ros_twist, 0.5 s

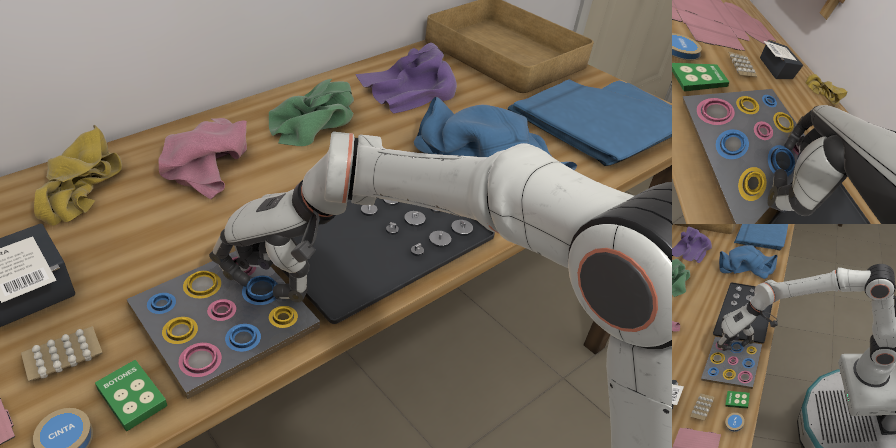R 677 -64 796, -1 1 -100, 95 30 0, 24, tips 23 35 155, 24 98 156, 9 64 89, -15 61 80, -31 60 72. Camera 138 383 1529, 50 -57 -65, -74 -67 2

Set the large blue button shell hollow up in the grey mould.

twist: {linear: {x: 0.000, y: -0.002, z: 0.043}, angular: {x: 0.00, y: 0.00, z: 0.00}}
gripper: {position: 0.030}
thumb: {thumb_x: 0.001, thumb_y: -0.009, thumb_z: 0.003}
index: {index_x: 0.000, index_y: 0.009, index_z: 0.003}
middle: {middle_x: 0.000, middle_y: -0.002, middle_z: 0.008}
ring: {ring_x: 0.001, ring_y: -0.003, ring_z: 0.005}
little: {little_x: -0.001, little_y: -0.002, little_z: 0.004}
